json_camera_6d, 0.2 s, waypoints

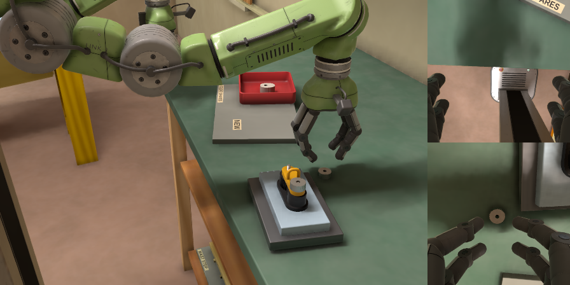R 205 12 843, 3 87 50, -99 8 -8, 34, tips 19 -25 147, 18 25 147, -18 25 147, -18 -25 147. L -128 -199 1143, 3 87 50, 30 47 -83, 126, tips 18 74 147, 18 -74 147, -18 -74 147, -18 74 147. Base. Camera 491, -3 -87 -50
{"right": {"position": [0.205, 0.012, 0.843], "rotation": [0.103, 0.494, -0.863, -0.994, 0.076, -0.076], "gripper": 0.034, "thumb": [0.019, -0.025, 0.147], "index": [0.018, 0.025, 0.147], "middle": [-0.018, 0.025, 0.147], "ring": [-0.018, -0.025, 0.147]}, "left": {"position": [-0.128, -0.199, 1.143], "rotation": [0.954, -0.177, 0.241, 0.297, 0.469, -0.832], "gripper": 0.126, "thumb": [0.018, 0.074, 0.147], "index": [0.018, -0.074, 0.147], "middle": [-0.018, -0.074, 0.147], "ring": [-0.018, 0.074, 0.147]}, "base": [0.000, 0.000, 0.000]}

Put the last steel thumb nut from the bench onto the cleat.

{"right": {"position": [0.207, 0.016, 0.849], "rotation": [0.123, 0.494, -0.861, -0.992, 0.095, -0.088], "gripper": 0.034, "thumb": [0.019, -0.025, 0.147], "index": [0.018, 0.025, 0.147], "middle": [-0.018, 0.025, 0.147], "ring": [-0.018, -0.025, 0.147]}, "left": {"position": [-0.128, -0.199, 1.143], "rotation": [0.954, -0.176, 0.242, 0.297, 0.470, -0.831], "gripper": 0.126, "thumb": [0.018, 0.074, 0.147], "index": [0.018, -0.074, 0.147], "middle": [-0.018, -0.074, 0.147], "ring": [-0.018, 0.074, 0.147]}, "base": [0.000, 0.000, 0.000]}
